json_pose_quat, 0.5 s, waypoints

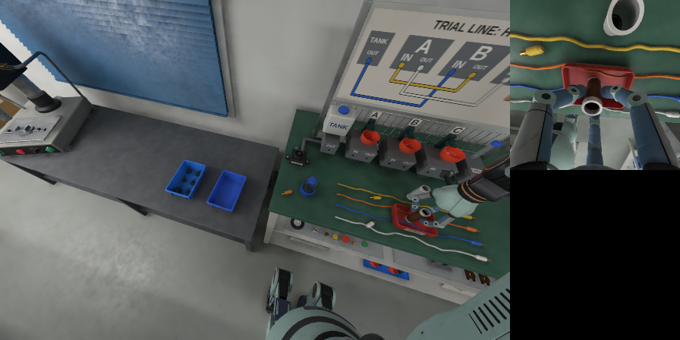R 408 -248 63, -4 4 -100, -43 -90 -2, 27, tips 0 -23 146, 15 9 146, -21 11 146. Base. Camera 44 231 647, 51 17 -84, 31 -95 0
{"arm": {"position": [0.408, -0.248, 0.063], "rotation": [0.015, -0.975, 0.220, 0.023], "gripper": 0.027, "thumb": [0.000, -0.023, 0.146], "index": [0.015, 0.009, 0.146], "middle": [-0.021, 0.011, 0.146]}, "base": [0.000, 0.000, 0.000]}

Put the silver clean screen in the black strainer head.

{"arm": {"position": [0.418, -0.249, 0.126], "rotation": [0.012, -0.975, 0.220, 0.012], "gripper": 0.058, "thumb": [0.000, -0.037, 0.146], "index": [0.032, 0.019, 0.146], "middle": [-0.033, 0.019, 0.147]}}
